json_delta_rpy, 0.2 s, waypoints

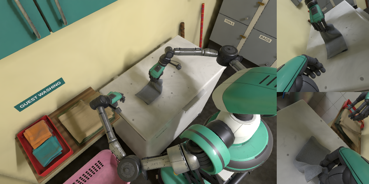R 553 -5 956, 15 -13 -98, -7 99 -14, 0, tips 16 47 122, 22 61 127, 3 57 126, -12 52 122, -27 54 109. L 522 317 999, 1 -5 -100, -39 92 -6, 55, tips 15 -12 124, 21 -81 126, 4 -82 125, -13 -82 122, -28 -84 109. Base. Camera 11 512 1906, 47 -31 -83, -60 -80 -4

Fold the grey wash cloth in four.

{"right": {"position": {"x": -1.6, "y": 18.2, "z": -1.2}, "rotation": {"roll": -3.0, "pitch": -0.5, "yaw": -0.5}, "thumb": {"thumb_x": 1.8, "thumb_y": 12.0, "thumb_z": -5.4}, "index": {"index_x": -2.0, "index_y": -15.0, "index_z": -5.0}, "middle": {"middle_x": 1.0, "middle_y": -6.5, "middle_z": -2.8}, "ring": {"ring_x": 0.0, "ring_y": -0.2, "ring_z": 0.0}, "little": {"little_x": 0.1, "little_y": 0.0, "little_z": 0.0}}, "left": {"position": {"x": 0.1, "y": -0.2, "z": 0.0}, "rotation": {"roll": -0.1, "pitch": 0.0, "yaw": 0.1}, "thumb": {"thumb_x": 0.1, "thumb_y": 0.3, "thumb_z": 0.0}, "index": {"index_x": 0.0, "index_y": 0.4, "index_z": 0.0}, "middle": {"middle_x": 0.0, "middle_y": 0.6, "middle_z": 0.0}, "ring": {"ring_x": 0.0, "ring_y": 0.4, "ring_z": 0.0}, "little": {"little_x": 0.2, "little_y": 0.5, "little_z": 0.0}}}
